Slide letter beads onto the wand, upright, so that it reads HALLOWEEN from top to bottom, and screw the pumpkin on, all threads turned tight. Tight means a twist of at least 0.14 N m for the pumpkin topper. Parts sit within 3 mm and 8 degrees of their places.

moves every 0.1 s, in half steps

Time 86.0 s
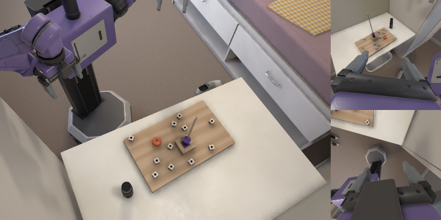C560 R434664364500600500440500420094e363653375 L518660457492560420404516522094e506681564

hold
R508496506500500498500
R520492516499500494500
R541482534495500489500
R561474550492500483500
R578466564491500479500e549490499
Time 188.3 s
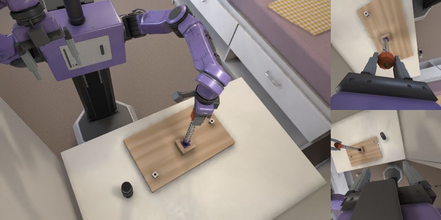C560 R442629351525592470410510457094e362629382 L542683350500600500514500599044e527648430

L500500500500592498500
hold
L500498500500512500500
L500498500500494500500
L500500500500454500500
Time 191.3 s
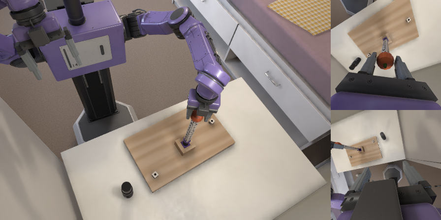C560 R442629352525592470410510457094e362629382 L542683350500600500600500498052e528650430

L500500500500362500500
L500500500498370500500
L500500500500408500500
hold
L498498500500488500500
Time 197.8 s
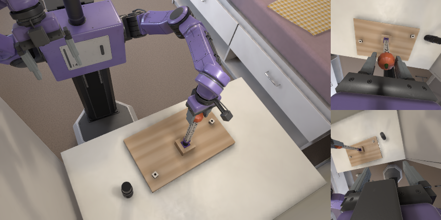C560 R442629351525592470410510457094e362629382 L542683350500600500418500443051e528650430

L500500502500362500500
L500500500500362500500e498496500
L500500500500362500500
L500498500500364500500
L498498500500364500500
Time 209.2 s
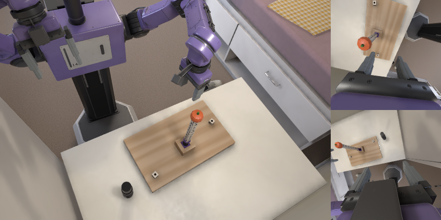C560 R442628352525592470410510457094e362628382 L534668368500600499442501581060e530640447

hold
hold
hold
hold
hold
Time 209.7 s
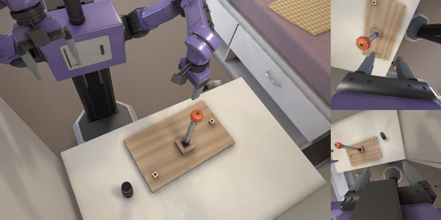C560 R442629352525592470410510457094e362628382 L534668368500600500441500581060e530640448

hold
hold
hold
hold
hold
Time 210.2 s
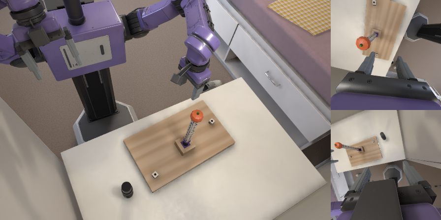C560 R442629352525592470410510457094e362628382 L534668368500600500441500581060e530640448

hold
hold
hold
hold
hold
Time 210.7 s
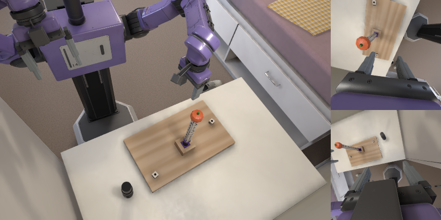C560 R442629352525592470410510457094e362628382 L534668368500600500441500581060e530640448

done
